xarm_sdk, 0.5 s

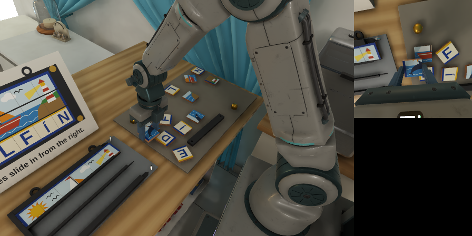R 476 -43 52, 1 0 -100, -22 -98 0, 49. Camera 189 395 626, 29 -66 -70, -87 -48 9
arm.set_servo_cartesian([476.2, -43.1, 52.2, 179.9, -0.5, -12.5])
arm.set_gripper_position(378)

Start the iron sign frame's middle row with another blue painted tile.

arm.set_servo_cartesian([486.7, -10.6, 44.1, 179.9, -0.3, -7.4])
arm.set_gripper_position(316)
